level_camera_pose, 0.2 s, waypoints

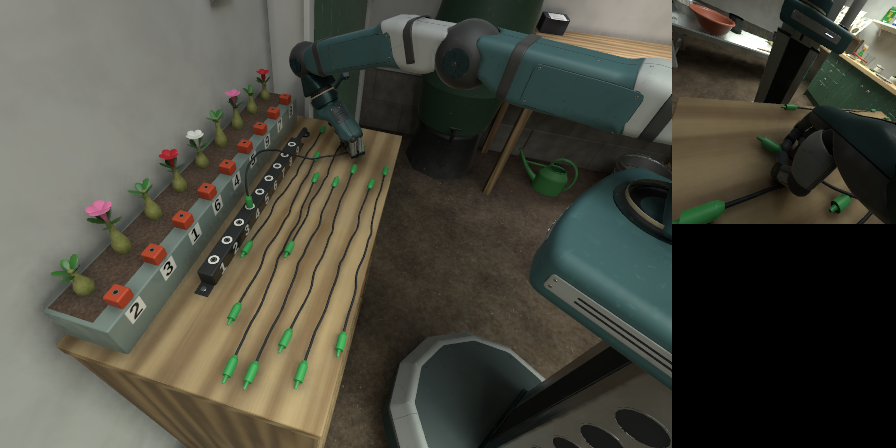R 70 489 704, 22 97 14, 52 0 -85, 0, tips 18 37 106, 19 52 108, 7 43 69. Base. Camera 1335, 4 72 69, 100 -6 0
R518622426522597514552500415000t500500500i500500500m500500500 B500500500

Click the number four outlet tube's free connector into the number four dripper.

R517622426522597513552500415000t501506497i501495497m500500497
